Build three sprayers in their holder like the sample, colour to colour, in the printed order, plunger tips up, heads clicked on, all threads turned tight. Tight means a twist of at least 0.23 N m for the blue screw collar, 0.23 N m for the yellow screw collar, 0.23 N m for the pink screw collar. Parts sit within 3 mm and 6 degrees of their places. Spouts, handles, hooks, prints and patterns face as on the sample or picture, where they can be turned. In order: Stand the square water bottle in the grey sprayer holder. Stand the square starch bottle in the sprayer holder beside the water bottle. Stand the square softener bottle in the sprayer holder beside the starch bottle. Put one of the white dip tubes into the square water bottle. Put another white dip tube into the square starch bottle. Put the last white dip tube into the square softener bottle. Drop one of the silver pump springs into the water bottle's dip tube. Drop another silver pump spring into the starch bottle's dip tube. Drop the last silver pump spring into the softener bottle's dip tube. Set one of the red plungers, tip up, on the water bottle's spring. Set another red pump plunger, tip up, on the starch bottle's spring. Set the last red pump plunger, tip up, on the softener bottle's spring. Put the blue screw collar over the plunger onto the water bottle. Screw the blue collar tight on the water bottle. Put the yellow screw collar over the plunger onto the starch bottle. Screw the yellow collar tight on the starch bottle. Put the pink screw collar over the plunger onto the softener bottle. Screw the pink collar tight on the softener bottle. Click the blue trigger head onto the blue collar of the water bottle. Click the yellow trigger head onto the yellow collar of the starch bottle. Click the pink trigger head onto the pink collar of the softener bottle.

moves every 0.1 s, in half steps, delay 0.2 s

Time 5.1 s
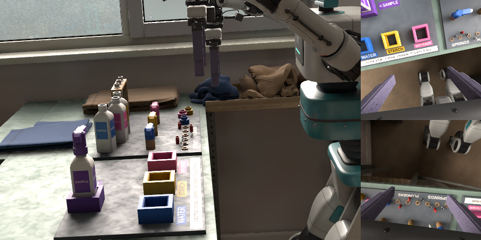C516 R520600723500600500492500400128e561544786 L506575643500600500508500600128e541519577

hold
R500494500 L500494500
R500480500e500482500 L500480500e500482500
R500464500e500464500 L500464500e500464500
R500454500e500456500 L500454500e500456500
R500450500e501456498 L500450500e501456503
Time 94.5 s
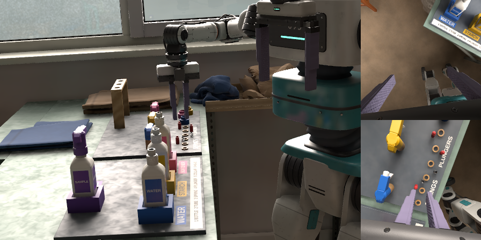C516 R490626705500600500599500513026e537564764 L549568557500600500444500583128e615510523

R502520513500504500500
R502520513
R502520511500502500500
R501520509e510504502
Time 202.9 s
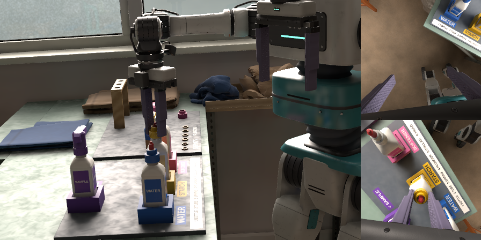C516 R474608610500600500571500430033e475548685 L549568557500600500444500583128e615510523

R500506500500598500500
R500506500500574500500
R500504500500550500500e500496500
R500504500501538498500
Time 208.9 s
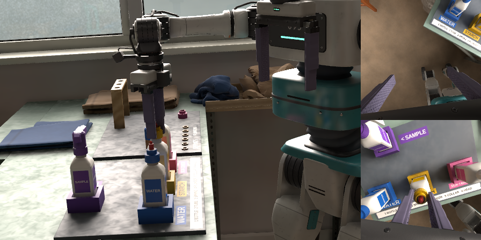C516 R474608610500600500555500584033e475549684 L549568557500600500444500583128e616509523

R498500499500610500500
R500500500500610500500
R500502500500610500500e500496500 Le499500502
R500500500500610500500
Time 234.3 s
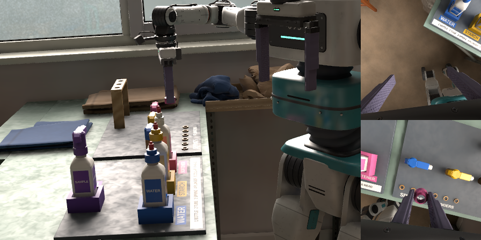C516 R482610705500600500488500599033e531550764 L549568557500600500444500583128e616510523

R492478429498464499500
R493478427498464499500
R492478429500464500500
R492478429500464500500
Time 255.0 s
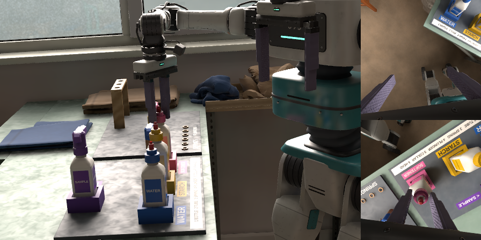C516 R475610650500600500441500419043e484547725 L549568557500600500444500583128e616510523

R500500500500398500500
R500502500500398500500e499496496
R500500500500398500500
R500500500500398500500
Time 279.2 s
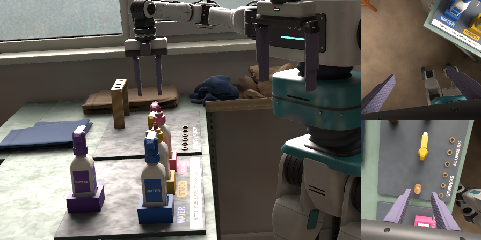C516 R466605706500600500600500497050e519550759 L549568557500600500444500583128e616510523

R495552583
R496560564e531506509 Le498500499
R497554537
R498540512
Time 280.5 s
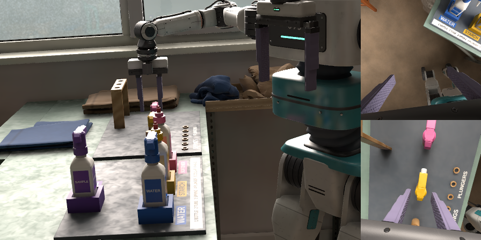C516 R465624732500600500600500497050e533551764 L549568557500600500444500583128e615510523

R500534500
R500524500
R500512500
hold
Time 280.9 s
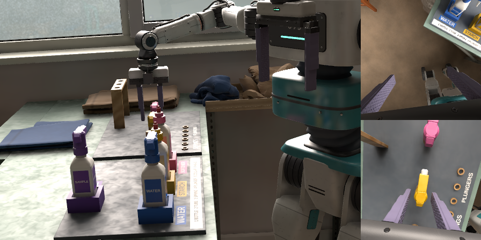C516 R465632732500600500600500498050e532550764 L549568557500600500444500583128e615510523

hold
R500500500500500500470
hold
hold
hold
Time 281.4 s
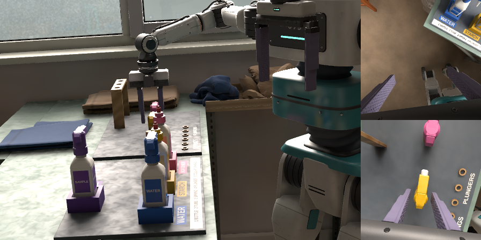C516 R465634732500600500600500498050e531550764 L549568557500600500444500583128e615510523

hold
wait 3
R500486500
R501468498
R502448494e509504503
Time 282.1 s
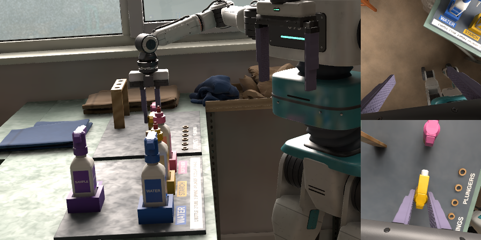C516 R465634732500600500600500498030e531550764 L549568557500600500444500583128e615510523

R501432485e504508501
R506428460
R511432436
R513444417
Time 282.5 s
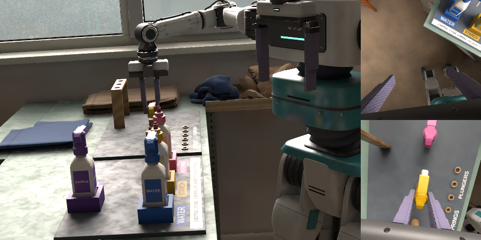C516 R465623731499600500600501498030e533551764 L549568557500600500444500583128e615510523

R513452407
R514458403
R513460405498502499500
R513460405
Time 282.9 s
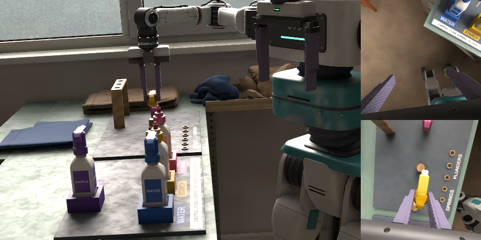C516 R468610714500600501600500498030e525550762 L549568557500600500444500583128e615510523

R514458403
R514458403
R516460404
R516460404
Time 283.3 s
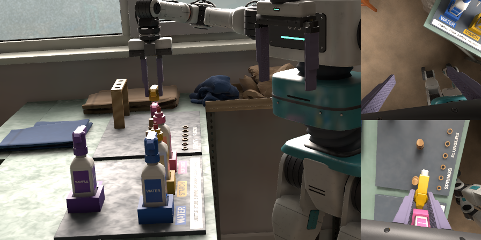C516 R470602695499600500600501497030e511549754 L549568557500600500444500583128e615510523

R513460405e434476429
R514462403
R514462403
R515468401
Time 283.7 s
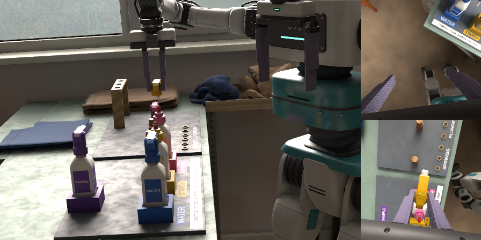C516 R474592671500600500600500497030e494546740 L549568557500600500444500583128e615510523

R516474399
R516482397
R516490397e472476409
R514504397498502499500
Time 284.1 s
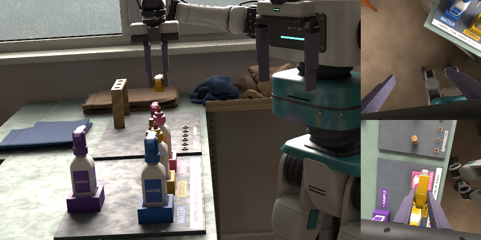C516 R476585652500600501600500497030e482540720 L549568557500600500444500583128e615510523

R514514397
R514526403
R513532411
R510528433
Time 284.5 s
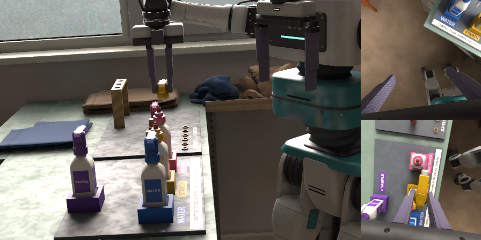C516 R480585626501600501600499496030e477537699 L549568557500600500444500583128e615510523

R507518458
R502508482
hold
hold
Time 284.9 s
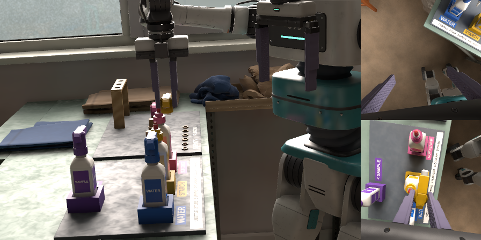C516 R482591611500600500600500496030e476538685 L549568557500600500444500583128e615510523

R500500500
hold
R489502500
R471506498
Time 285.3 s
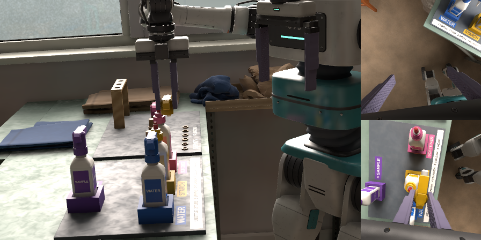C516 R482591611500600500600500496030e476538684 L549568557500600500444500583128e615510523

R463514497e500500500
R465528498
R475532499
R489532500499500502500
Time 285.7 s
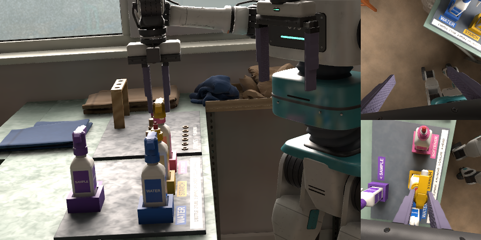C516 R477593610501600500600499496030e476539684 L549568557500600500444500583128e615510523

R498524499
hold
hold
hold
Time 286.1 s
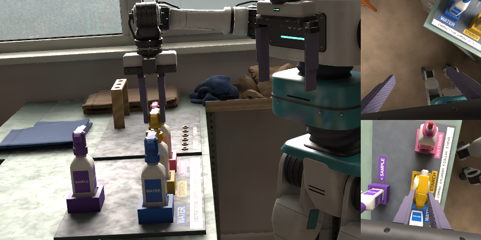C516 R474599610500600500600500496030e476542685 L549568557500600500444500583128e615510523

R500500500
R500502500
R500512500
R500518500
R500514500
hold
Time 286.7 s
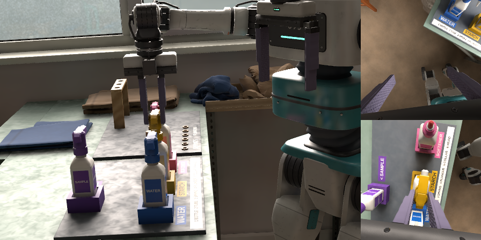C516 R474600610500600500600500496030e476542685 L549568557500600500444500583128e615510523

hold
R500508500
hold
R500508500
R500514500
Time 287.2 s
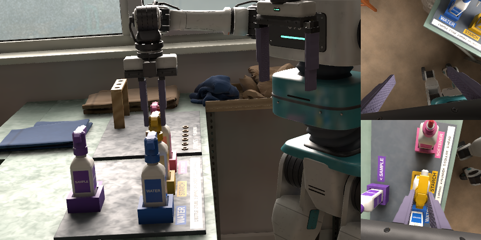C516 R474601610500600500600500496030e476543685 L549568557500600500444500583128e615510523

R500520500
R500526500
R500532500
R500538500
R500544500
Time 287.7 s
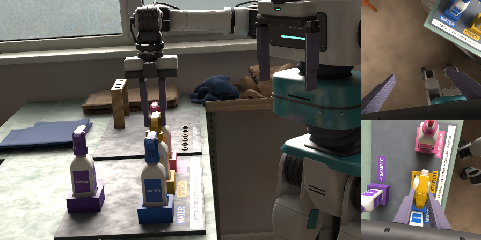C516 R474602610499600499600501496030e476543685 L549568557500600500444500583128e615510523

hold
hold
hold
hold
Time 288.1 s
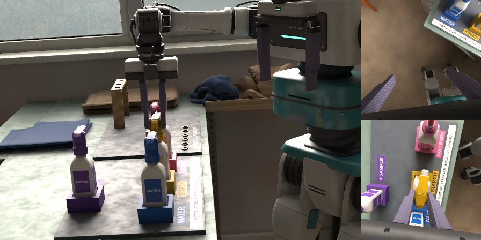C516 R474603610499600499600501496030e476544685 L549568557500600500444500583128e615510523

hold
hold
hold
R500528500
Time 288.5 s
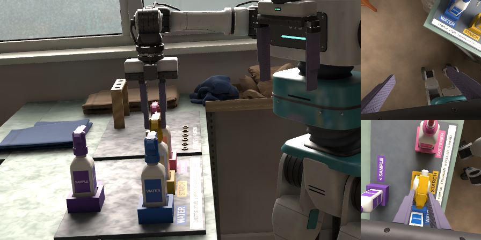C516 R474603610499600499600501496030e476544685 L549568557500600500444500583128e615510523

R500518500
R500510500
R500504500501500498517
R500502500
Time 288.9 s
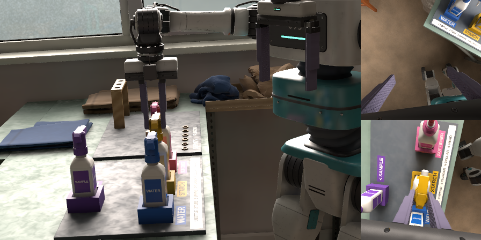C516 R474603610499600500600501496030e476544685 L549568557500600500444500583128e615510523

hold
R502502501
hold
hold
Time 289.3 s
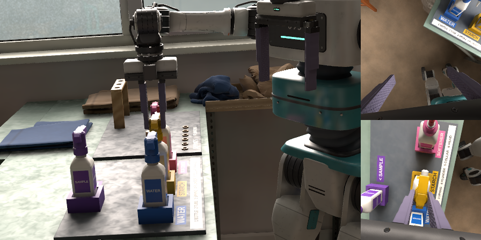C516 R474603610500600500600500496038e476544685 L549568557500600500444500583128e615510523

hold
hold
R500484500
R499466502
R499448508e503468503
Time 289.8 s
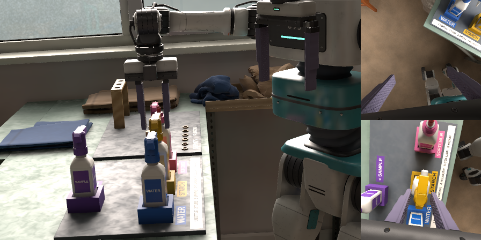C516 R474603610500600500600500496047e476544685 L549568557500600500444500583128e615510523

R499440519500500500503
R496454545
R494476574
R493494595
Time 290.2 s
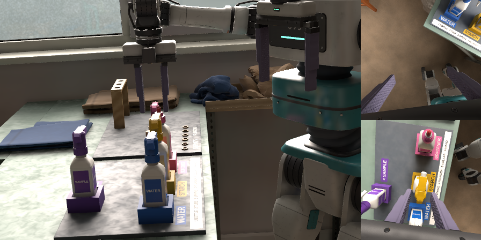C516 R474592613500600500600500496047e476539686 L549568557500600500444500583128e615510523

R494504604
R495510607
R493512606
R493512606
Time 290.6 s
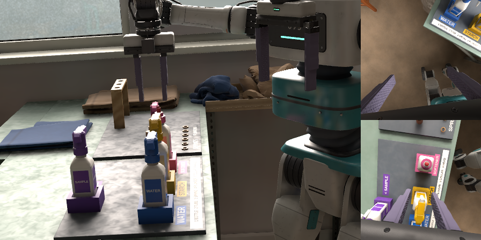C516 R473591634500600499600500496050e478540705 L549568557500600500444500583128e615510523

R493512606
R493514606
R494516604
R494516604
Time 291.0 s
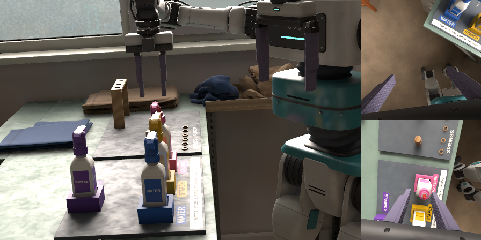C516 R472593658500600499600500496050e485544727 L549568557500600500444500583128e615510523

R494516604
R494518604
R494520604
R491518605
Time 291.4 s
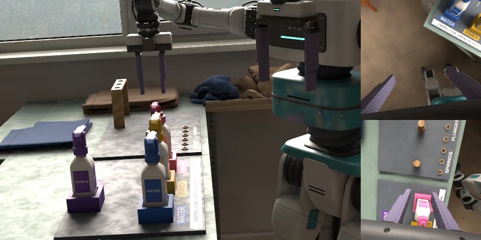C516 R471597681500600499600500496050e500547746 L549568557500600500444500583128e615510523

R491518605e573514544 Le500500500
R494520604e570516536
R494520604e567512531
R494520604e563508525
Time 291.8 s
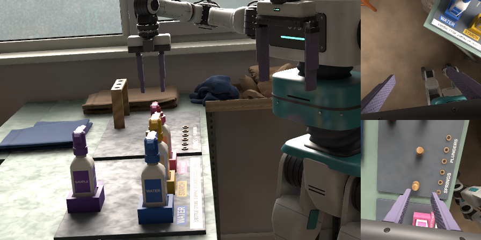C516 R469601704500600499600500496050e517550758 L549568557500600500444500583128e615510523

R494520604e553510517
R494518604
R493518606
R493520606
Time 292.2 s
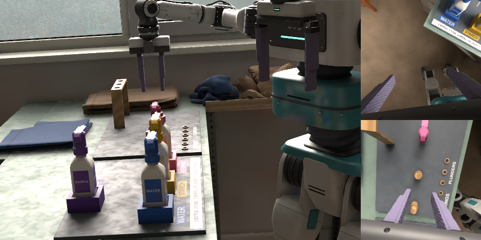C516 R468605728500600499600500496050e531552763 L549568557500600500444500583128e615510523

R492520604
R493522602
R493528600e512504502
R495542583e508510501
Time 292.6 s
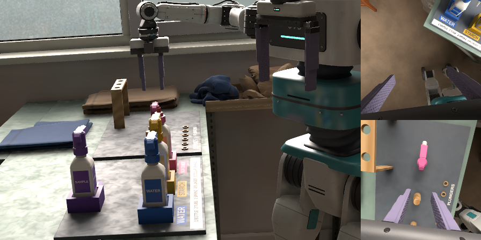C516 R467610751500600499600500496050e539552765 L549568557500600500444500583128e615510523

R495550560
R497548533
R498540510
R500522500
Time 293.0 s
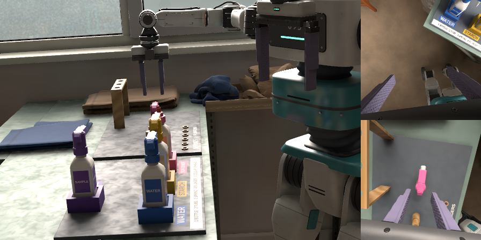C516 R466619767500600499600500496050e541554766 L549568557500600500444500583128e615510523

hold
hold
hold
R500512500
R500526500500498500500
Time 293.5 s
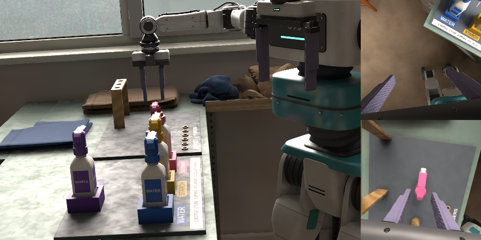C516 R466623768500600500600500496050e541554766 L549568557500600500444500583128e615510523

R500536500
R498540499500498500500
R500534500
R500524500
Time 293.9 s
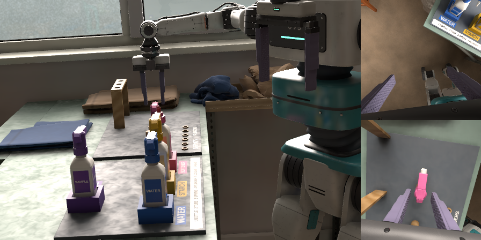C516 R466628768500600500600500497050e541554766 L549568557500600500444500583128e615510523

R500512500
hold
hold
R500500500500500500470
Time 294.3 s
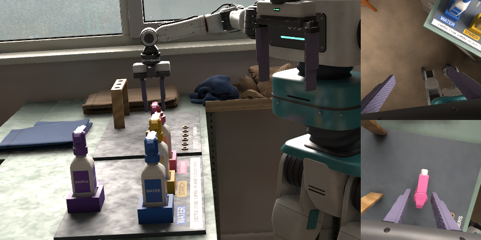C516 R466634768500600500600500498050e540554765 L549568557500600500444500583128e615510523

hold
hold
hold
hold
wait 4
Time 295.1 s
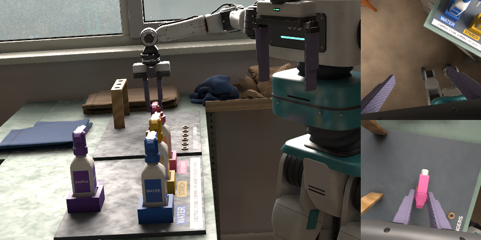C516 R466634768500600500600500498030e540554765 L549568557500600500444500583128e615510523

hold
R500486500
R500468500e508502501
R502448494e508504501
R503434486
R508436456
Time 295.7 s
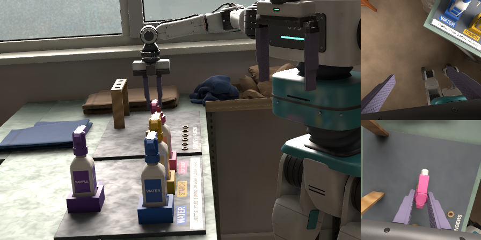C516 R466631768500600500600500498030e540555766 L549568557500600500444500583128e615510523

R511446429
R514458409
R516470399
R516476397e488506498
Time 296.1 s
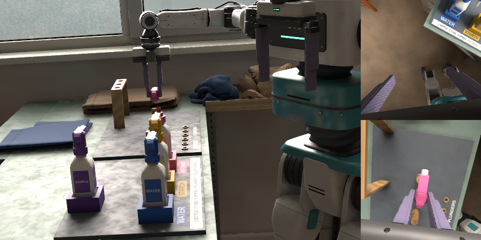C516 R467619761500600500600500498030e542553766 L549568557500600500444500583128e615510523

R517476395
R515476395
R517476395
R516476397498502499500
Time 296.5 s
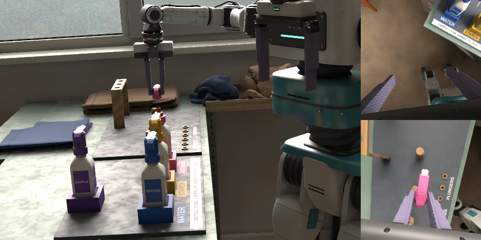C516 R470611736500600501600500498030e539553765 L549568557500600500444500583128e615509523

R516476397e444500484
R517476395
R517476395
R514476397
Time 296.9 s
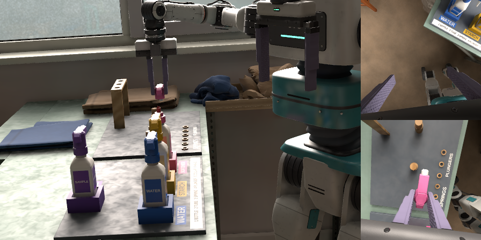C516 R474605713500600500600500497030e529552763 L549568557500600500444500583128e615510523

R516476397
R516476397
R517476395
R517476395
